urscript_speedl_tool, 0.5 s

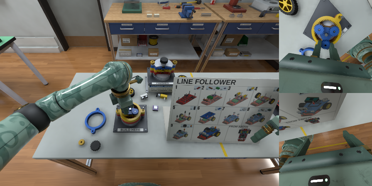R 496 453 154, 0 99 -11, 100 0 1, 110. L -67 456 289, 1 100 1, 43 1 -90, 26. Base. Head 0 50. Camera 568, 0 77 64, 100 0 0

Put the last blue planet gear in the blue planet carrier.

speedl(in_tool([0.000, 0.000, 0.000, 0.00, 0.00, 0.00]), a=5) # right
rq_move(0) # right
speedl(in_tool([-0.003, 0.000, 0.024, 0.00, 0.00, 0.00]), a=5) # left
rq_move(254) # left
set_base([0.000, 0.000, 0.000])
set_head([0.00, 0.00])
